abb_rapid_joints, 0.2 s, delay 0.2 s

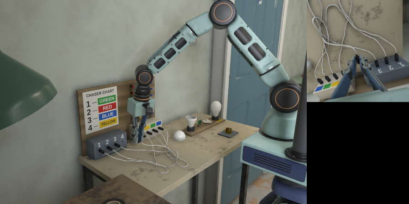R joints -24 35 16 99 -25 41 59, 494 291 78, 18 -2 -98, 9 100 -1, 12. Torso joints 337. Base. Camera -283 953 523, 69 -67 -27, -70 -72 -1
MoveAbsJ [-24.0,35.4,15.6,99.1,-24.9,41.3,59.1], vmax, fine, tool0;
g_MoveTo 12.4;
Set_torso [337.1];
Set_base [0.0,0.0,0.0];

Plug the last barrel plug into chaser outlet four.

MoveAbsJ [-23.5,42.6,16.0,89.9,-26.0,42.2,53.4], vmax, fine, tool0;
g_MoveTo 0.0;
Set_base [0.1,0.0,0.0];
